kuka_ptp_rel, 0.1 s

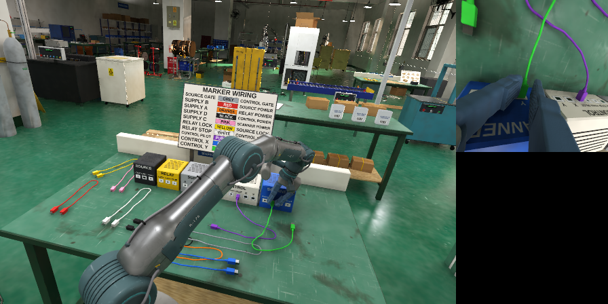R joints 45 53 56 16 81 -36, 555 -430 861, 7 31 -95, 21 92 32, 17. Torso joints 44. Base. Camera -337 -197 1481, 91 -3 -41, 0 -100 8

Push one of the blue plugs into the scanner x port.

PTP_REL {A1 0.49, A2 -3.14, A3 3.98, A4 0.36, A5 -1.30, A6 1.40}
GRIP(21.3)
